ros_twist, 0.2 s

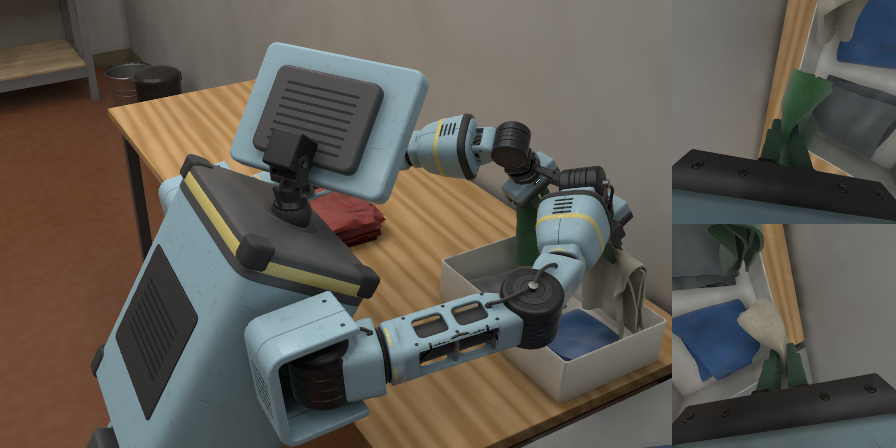R 751 -123 216, 53 3 -85, 85 4 53, 9. L 740 75 220, 55 3 -84, -84 -5 -55, 10. Base. Camera -292 -1115 1085, 36 78 -51, 91 -42 -2

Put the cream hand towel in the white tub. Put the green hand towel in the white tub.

right_twist: {linear: {x: 0.061, y: 0.005, z: -0.071}, angular: {x: 0.00, y: -0.09, z: 0.00}}
right_gripper: {position: 0.000}
left_twist: {linear: {x: 0.059, y: 0.010, z: -0.075}, angular: {x: 0.00, y: -0.09, z: 0.00}}
left_gripper: {position: 0.000}
cmd_vel: {linear: {x: 0.000, y: 0.000}, angular: {z: 0.00}}
